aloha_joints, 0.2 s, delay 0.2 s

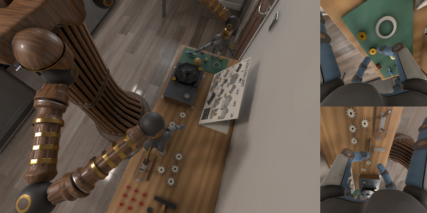R joints 80 85 -85 131 90 -97 -81, 494 -380 1136, 0 0 -100, -67 75 0, 40, tips 0 -30 179, 144 0 159, 0 30 179, -146 0 157. L joints 46 87 -114 69 -80 72 -58, 760 414 925, -11 -3 -99, 18 -98 1, 34, tips 0 27 179, 146 0 157, 0 -27 179, -144 0 160. Torso joints 427. Base. Camera 564 -538 1938, -10 39 -91, 98 22 -2
[0.797, 1.520, -1.981, 1.210, -1.400, 1.259, -1.017, 0.18, 0.000, 0.027, 0.179, 0.146, 0.000, 0.157, 0.000, -0.027, 0.179, -0.144, 0.000, 0.160, 1.396, 1.484, -1.481, 2.290, 1.563, -1.692, -1.409, 0.21, 0.000, -0.030, 0.179, 0.144, 0.000, 0.159, 0.000, 0.030, 0.179, -0.146, 0.000, 0.157, 0.427, 0.000, 0.000, 0.000]

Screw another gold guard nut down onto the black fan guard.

[0.789, 1.496, -1.993, 1.188, -1.414, 1.239, -1.023, 0.18, 0.000, 0.027, 0.179, 0.146, 0.000, 0.158, 0.000, -0.027, 0.179, -0.147, 0.000, 0.157, 1.396, 1.484, -1.481, 2.291, 1.563, -1.692, -1.409, 0.21, 0.000, -0.030, 0.179, 0.147, 0.000, 0.157, 0.000, 0.030, 0.179, -0.146, 0.000, 0.157, 0.428, 0.000, 0.000, 0.000]
